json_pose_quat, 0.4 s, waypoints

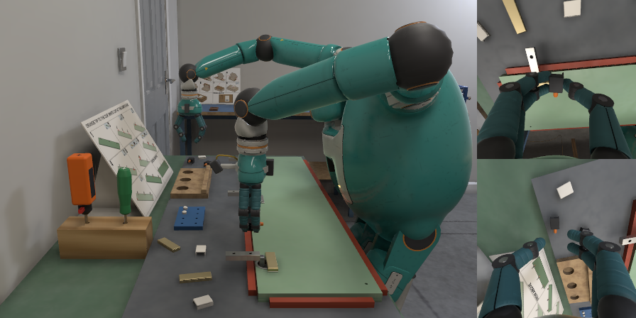R 570 -361 116, 0 0 -100, -98 18 0, 34, tips 0 -26 145, 12 25 147, -12 25 147. L 378 361 109, -1 0 -100, -15 -99 0, 15, tips 0 16 145, 12 -16 146, -12 -16 146. Base. Camera 421 1135 461, -2 -96 -27, -100 2 1
{"right": {"position": [0.570, -0.361, 0.116], "rotation": [0.000, 0.641, -0.768, -0.003], "gripper": 0.034, "thumb": [0.000, -0.026, 0.145], "index": [0.012, 0.025, 0.147], "middle": [-0.012, 0.025, 0.147]}, "left": {"position": [0.378, 0.361, 0.109], "rotation": [0.001, -0.997, 0.076, 0.003], "gripper": 0.015, "thumb": [0.000, 0.016, 0.145], "index": [0.012, -0.016, 0.146], "middle": [-0.012, -0.016, 0.146]}, "base": [0.000, 0.000, 0.000]}

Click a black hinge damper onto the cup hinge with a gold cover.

{"right": {"index": [0.012, 0.025, 0.146]}, "left": {"position": [0.357, 0.403, 0.095], "rotation": [0.000, -1.000, 0.005, 0.002], "gripper": 0.001, "thumb": [0.000, -0.011, 0.130], "index": [0.012, 0.007, 0.136], "middle": [-0.012, 0.007, 0.136]}}
